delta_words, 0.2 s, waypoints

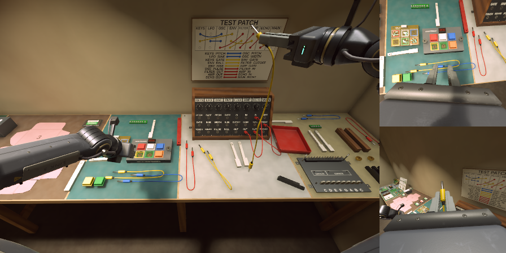R 189 119 453, -65 10 76, 76 0 65, 12. L -242 530 432, 8 85 52, 99 0 -16, 24. Base. Head 0 42. Camera 745, 0 67 74, 100 0 0

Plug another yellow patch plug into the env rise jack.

R right 0 close 12 B500500500 E499500
